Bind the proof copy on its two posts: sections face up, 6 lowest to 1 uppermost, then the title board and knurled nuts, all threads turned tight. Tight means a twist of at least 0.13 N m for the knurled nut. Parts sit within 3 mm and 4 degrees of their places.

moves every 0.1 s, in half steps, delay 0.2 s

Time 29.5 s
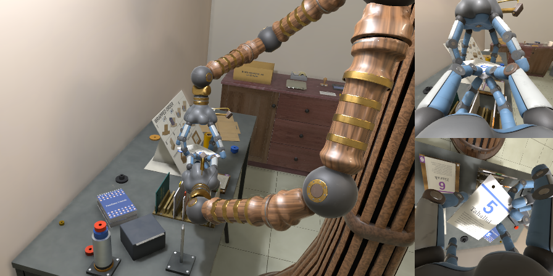C528 R504662536504596473426484434101t500440679i629500670m500560679r371500670e574568625 L507662516500500600571429500020t500520678i519500677m499480677r480500677e573601393

R539500561499554496500 L505502464498504510500m500499501
R545498572499578494500 L507504456494510519500e482486476
R545498572499588494500 L507506453491516533500e471480474
R542500567499592494500 L508508451489522545500
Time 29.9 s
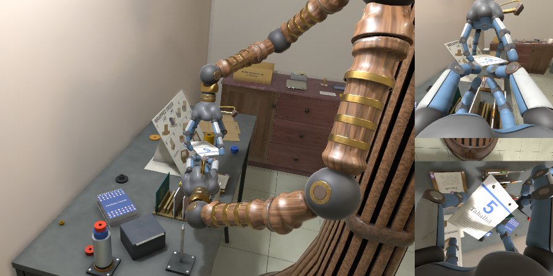C528 R510662547498596473410487460101t500440679i629500670m500560679r371500670e586569631 L507663510502501600574433500025t500522678i522500679m499478679r478500679e574600390

R537502560500596492500 L508512449488526553500
R533506551500598492500 L508514447485530556500
R524520533502600492500 L512518449484530560500
R515538515502602492500 L514522452486530562500e474470464
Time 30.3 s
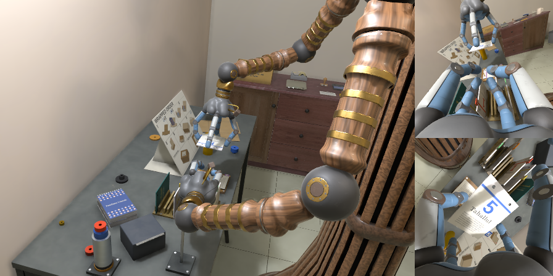C528 R518662562485596478405492529101t500440679i629500670m500560679r371500670e615578631 L509665499516514598592462490025t500522678i522500679m499477679r478500679e569595384

R508558502500602492500 L517528454486530560500
R503576496500602492500 L518530459484530560500
R501592496502600490500 L519536467484530560500
R501598496502596492500 L519540475484530560500
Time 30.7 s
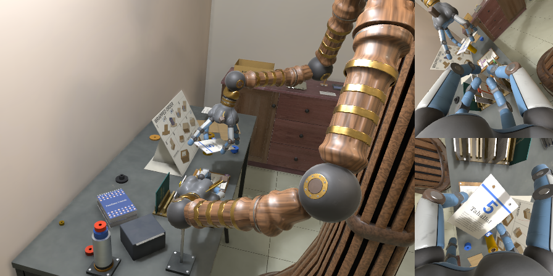C528 R520672566479597492452497588101t500440679i629500670m500561679r371500670e631592613 L513672489526534590596504471025t500522678i522500679m499477679r478500679e564589376

R503596494501578494500e479532431 L519542487484530560500e488480477
R505590497501556496500e465510483 L518542500484528558500
R504576501502530498500e463498511 L515534509486524550500
R504556501502510500500e470494519 L510524512488518538500
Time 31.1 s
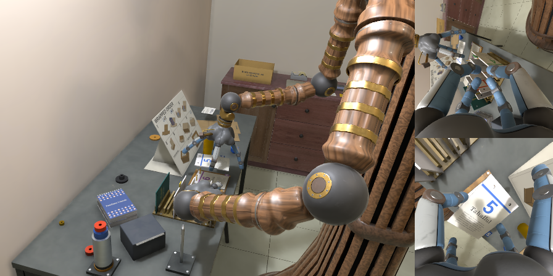C528 R520693566483599504515498599101t500440679i629500670m500560679r371500670e631603591 L516682484524556579576540449025t500522678i522500679m499477679r478500679e564585370

R504532501500502500500e481494515 L506514509491512523500
R504514501 L505504505496504509500
R502504498 L504500501
R502500498
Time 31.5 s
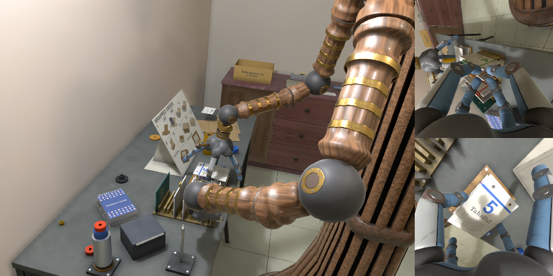C528 R520703566485599506525498597101t500440679i629500670m500560679r371500670e625603594 L517687486518567572557552437025t500522678i522500679m499477679r478500679e561582368

L502500500500500500500
hold
hold
hold
